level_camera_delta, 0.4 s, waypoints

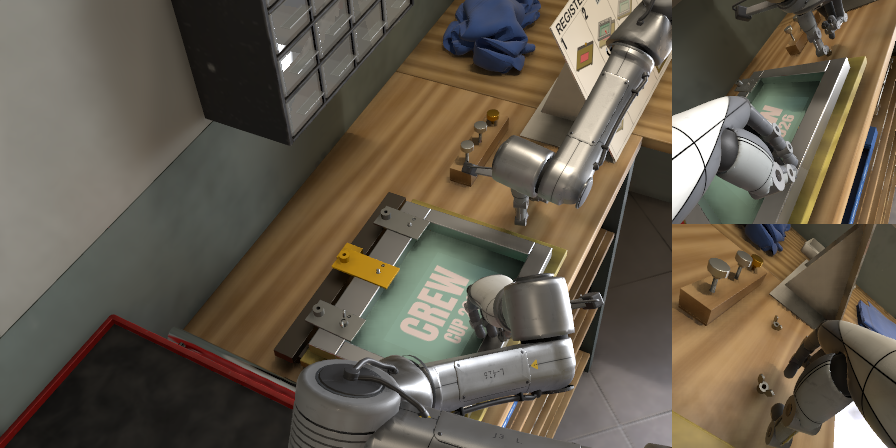R 224 1092 1026, 0 100 0, 49 0 87, 20, tips 15 25 122, 17 76 124, 7 47 80, -11 43 72. L 136 1048 735, 0 100 1, 36 1 -93, 0, tips 18 -46 132, 24 -56 134, 6 -58 134, -11 -61 131. Base. Camera 1926, -8 73 68, 99 11 0

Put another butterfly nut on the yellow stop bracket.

R492512510500499500491t501504500i501496500m500500501r500501500 L499511498499500500500t499500500i500499500m500499500r500499500 B500500500
